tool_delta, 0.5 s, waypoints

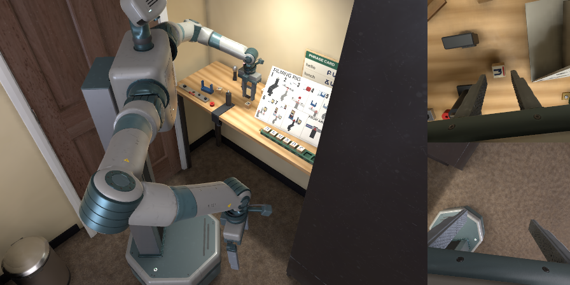R 44 964 521, 7 100 -2, -27 0 -96, 128. L 154 1170 1563, 0 100 0, 74 0 -67, 50. Base. Camera 1249, -3 70 71, 100 4 0

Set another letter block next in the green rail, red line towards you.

R500500500 L499501552500501502500 B500500500
